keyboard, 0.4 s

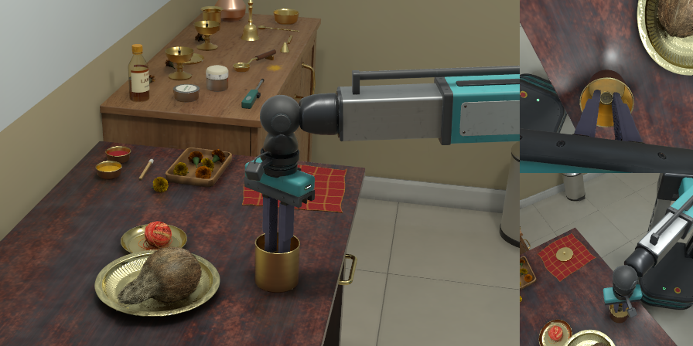R 45 815 1407, 0 100 0, -76 0 66, 21. Camera 885, 1 42 91, 100 -1 0

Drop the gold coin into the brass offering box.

> z15
